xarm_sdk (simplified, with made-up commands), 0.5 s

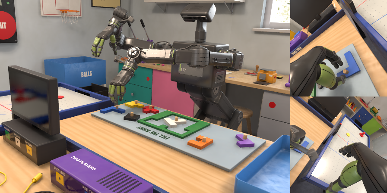R 515 -238 262, 0 0 -100, 100 0 0, 96, tips 15 -12 123, 21 106 124, 4 106 125, -13 107 122, -28 104 102. L 591 -70 73, -1 0 -100, -99 -10 1, 25, tips 15 -27 124, 23 -67 125, 7 -66 125, -10 -40 66, -21 -39 60. Base. Camera 1426 848 436, -72 -64 -27, -67 74 4
right.set_servo_cartesian([515.2, -237.8, 261.5, -179.9, -0.1, 90.0])
right.set_gripper_position(850)
right.move_thumb(15.0, -12.0, 123.1)
right.move_index(21.1, 105.6, 124.2)
right.move_middle(3.9, 106.3, 125.3)
right.move_ring(-12.5, 106.7, 121.6)
right.move_little(-28.1, 104.3, 102.2)
left.set_servo_cartesian([591.4, -69.9, 72.9, 179.7, -0.1, -84.1])
left.set_gripper_position(220)
left.move_thumb(15.0, -26.7, 124.0)
left.move_index(23.4, -66.6, 124.9)
left.move_middle(6.7, -66.5, 125.0)
left.move_ring(-9.9, -40.3, 66.0)
left.move_little(-20.9, -39.3, 60.0)
base.move(0.0, 0.0, 0.0)

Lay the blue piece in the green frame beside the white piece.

right.set_servo_cartesian([515.3, -237.8, 261.5, -179.9, 0.0, 90.0])
left.set_servo_cartesian([593.9, -71.8, 52.5, 179.9, 0.4, -83.6])
left.set_gripper_position(140)
left.move_thumb(15.0, -30.7, 124.0)
left.move_index(23.5, -62.1, 125.0)
left.move_middle(6.8, -60.7, 125.0)
left.move_ring(-9.9, -40.4, 65.7)
left.move_little(-20.6, -39.4, 60.1)
